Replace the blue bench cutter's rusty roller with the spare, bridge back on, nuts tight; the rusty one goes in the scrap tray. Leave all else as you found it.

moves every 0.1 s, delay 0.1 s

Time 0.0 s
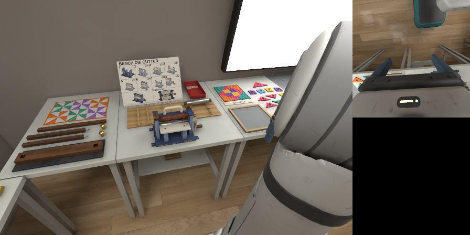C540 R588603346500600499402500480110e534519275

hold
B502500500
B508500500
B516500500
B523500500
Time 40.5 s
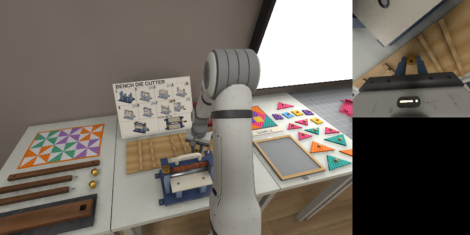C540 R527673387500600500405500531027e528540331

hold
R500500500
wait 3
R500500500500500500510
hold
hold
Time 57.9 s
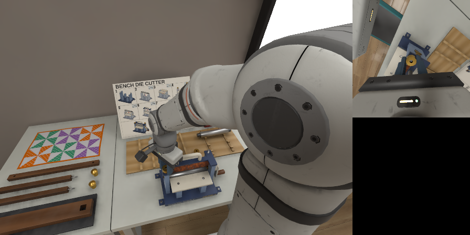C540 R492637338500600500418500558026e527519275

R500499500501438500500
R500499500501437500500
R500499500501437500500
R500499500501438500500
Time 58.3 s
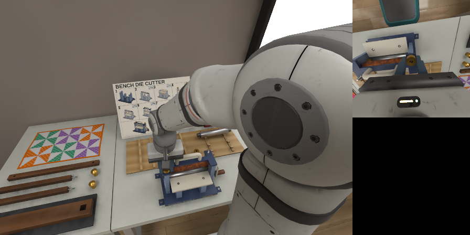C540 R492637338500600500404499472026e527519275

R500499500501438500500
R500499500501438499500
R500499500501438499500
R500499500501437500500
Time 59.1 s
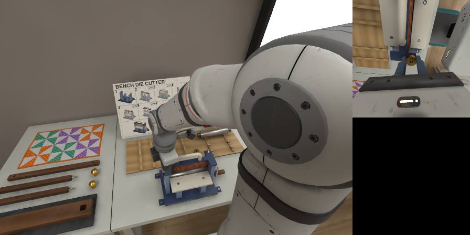C540 R492637338500600499549499413026e527519275

R500499500501437500500
R500499500501439500500
R500499500501448500500
R500499500501462500510
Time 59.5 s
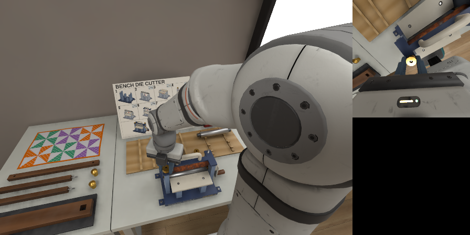C540 R492637338500600499600500493026e527519275

R500499500501491501509
R500499500501521501500
R501500500500545500500
R500500500500557500500
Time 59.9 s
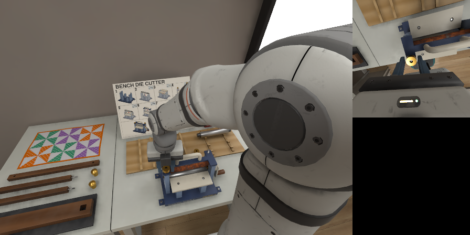C540 R492637338500600500600500501035e527519275

R500500500500562500500
R500500499500562501500
R500500500499562501500
R500500500499562500500
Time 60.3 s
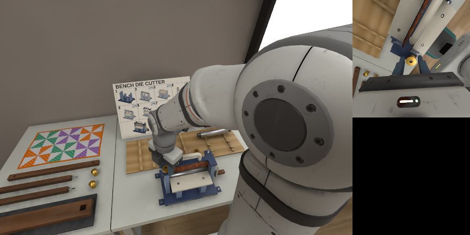C540 R493637338500600500558501419035e527519275

R500500500499563500500
R500500500500563500500
R500500500500562500500
R500500500500562500500
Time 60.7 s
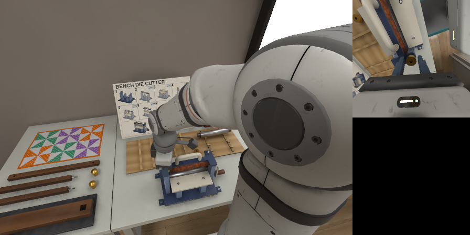C540 R493637338500600500483500402035e527519275

R500500500500562501500
R500499500500562501500
R500499500499562501500
R500500500499563500500
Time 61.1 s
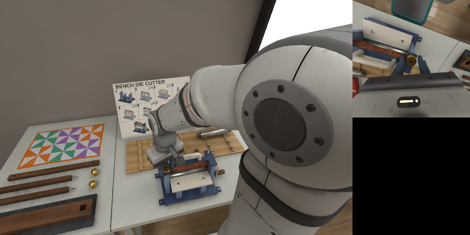C540 R492637338500600500412500452035e527519275

R500500500500563500500
R500500500500562500500
R500500500500562501500
R500500500500562501500
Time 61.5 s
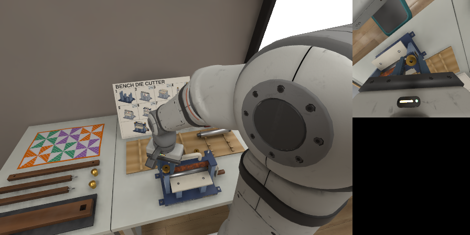C540 R492637338500600500413500549035e527519275

R500500500500562501500
R500499500499562500500
R500500500499563500500
R500500500500561500465
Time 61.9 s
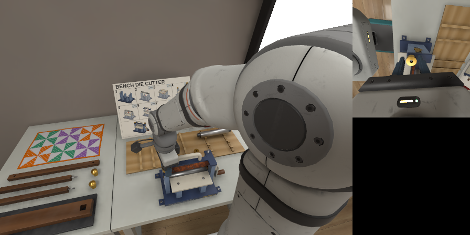C540 R492637338500600500473500596035e527519275

R500500499500552500500
R500499500500541501500
R500500500500524501500
R500500500500509500500
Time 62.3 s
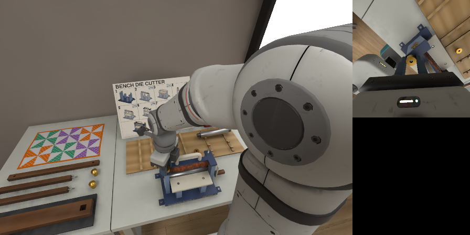C540 R492637338500600500546500589027e527519275

hold
hold
hold
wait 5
R500501500500485500500
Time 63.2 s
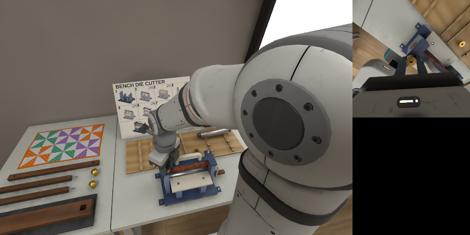C540 R492637338500600500553500585026e527519275

R500501500500468500500
R500500500500453500500
R500500500501443500500
R500500500501438500500
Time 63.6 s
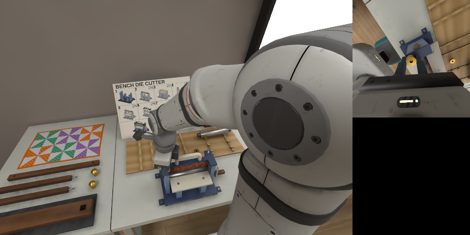C540 R492637338500600500506500600026e527519275

R500500500501438499500
R500500500501438499500
R500500500501437500500
R500500500500437500500
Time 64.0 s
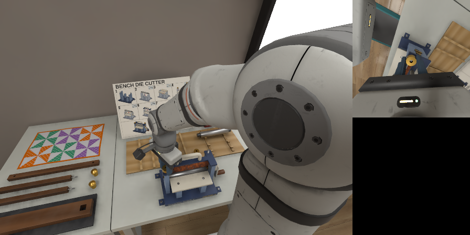C540 R492637338500600500426500567026e527519275

R500500500500438500500
R500500500501438500500
R500500500501438500500
R500500500501438500500
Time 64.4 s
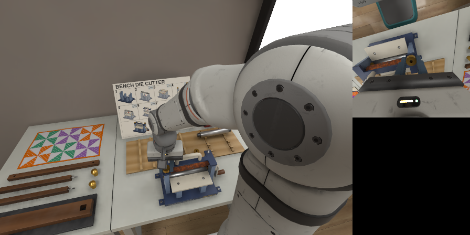C540 R492637338500600500404500472026e527519275

R500500500501437499500
R500500500501437499500
R500500500501438499500
R500500500501438499500
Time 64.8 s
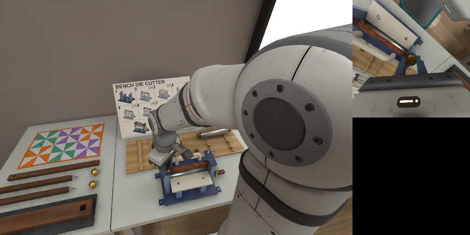C540 R492637338500600500452500412026e527519275

R500500500501437499500
R500500500501437500500
R500500500501438500500
R500500500501438500500
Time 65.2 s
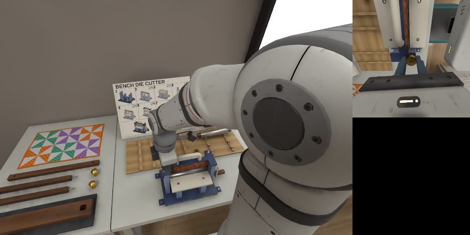C540 R492637338500600499549500413026e527519275

R500500500501438500500
R500500500501438500500
R500500500501439500500
R500500500501447500500
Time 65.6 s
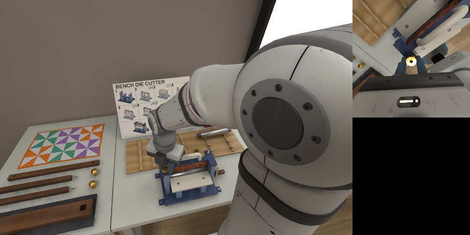C540 R492637338500600499596500473026e527519275

R500500500501461500510
R500500500501491500509
R500500500500522500500
R500500500500545501500
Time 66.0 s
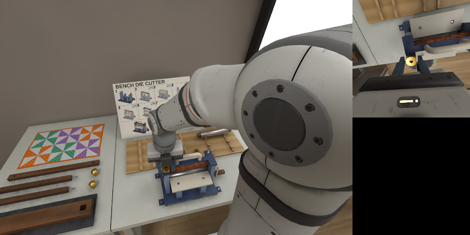C540 R492637338500600500600500501035e527519275

R500500500500557501500
R501500500500561500500
R500500500500562500500
R500500500500562500500
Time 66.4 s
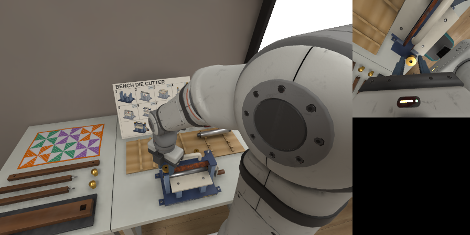C540 R493637338500600500567500426035e527519275

R500500500499563501500
R500499500499563501500
R500500500499562500500
R500500500500562500500
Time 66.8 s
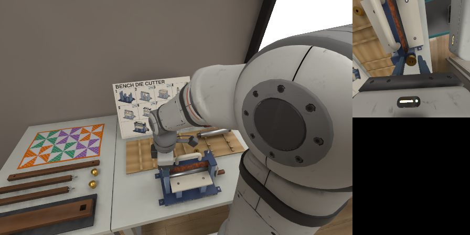C540 R493637338500600500483500401035e527519275

R500500500500562500500
R500500500500562500500
R500500500499562500500
R500500500500563501500
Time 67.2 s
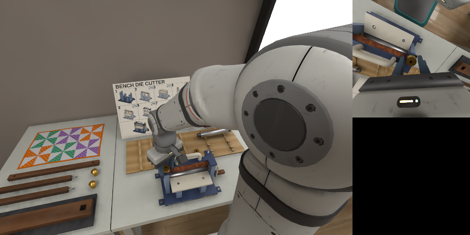C540 R492637338500600500418500442035e527519275

R500499500500563501500
R500499500500562501500
R500500500499562500500
R500500500499562500500
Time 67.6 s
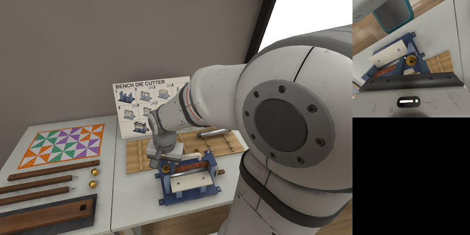C540 R492637338500600500404500528035e527519275

R500500500500562500500
R500500500500562501500
R500500500500563501500
R500500500500563500500
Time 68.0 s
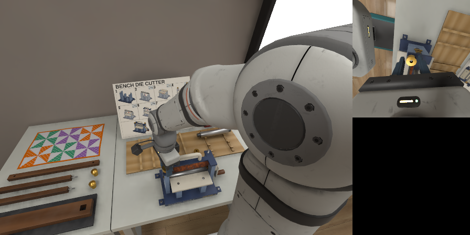C540 R493637338500600500462500593035e527519275

R500500500500561500465
R500500500500552500500
R500500500500538501500
R500500500500508500500
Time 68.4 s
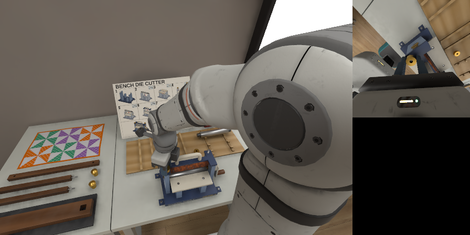C540 R493637338500600500545500589027e527519275

R500499500500478500500
R500499500500455500500
R500499500500444500500
R500499500500439500500
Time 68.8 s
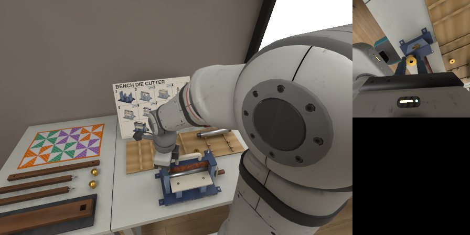C540 R493637338500600500494500600026e527519275

R500499500501438500500
R500499500501437500500
R500499500501437499500
R500499500501438500500
